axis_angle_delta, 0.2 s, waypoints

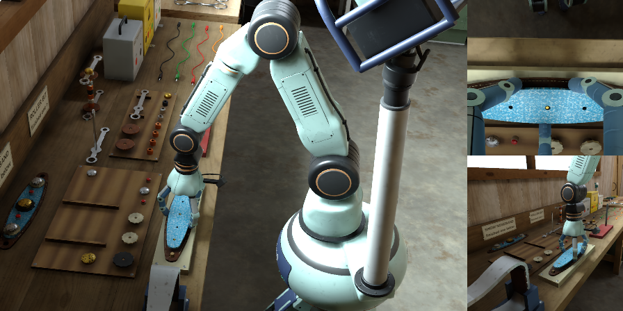R 315 -90 37, -1 -1 -100, 62 78 -1, 71, tips 0 -42 146, 36 21 147, -41 23 146. Base. Camera 379 1095 1090, -12 -80 -59, -99 9 8

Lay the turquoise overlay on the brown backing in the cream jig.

position: 0.0 0.0 -0.5; rotation: 0.77 -0.26 -0.58 0.9; gripper: 5.6; thumb: 0.0 0.7 -0.1; index: -0.7 0.0 -0.1; middle: 1.3 -0.8 -0.2
base: 0.0 0.1 0.0
